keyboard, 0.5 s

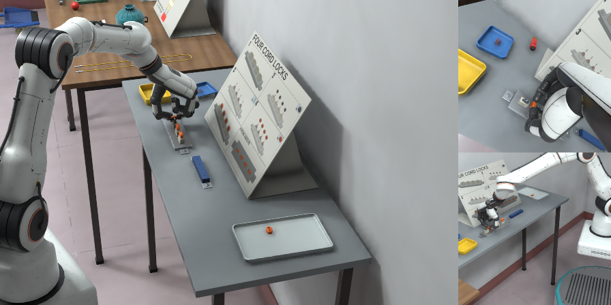R -145 1053 1786, -9 100 -3, 96 9 28, 3, tips 24 48 155, 26 84 157, 9 62 98, -14 57 88, -30 57 79. Base. Camera 1077, 1 55 84, 100 -1 0

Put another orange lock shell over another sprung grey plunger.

> d1 r21 i1 q6 x3 ring 0 0 -1
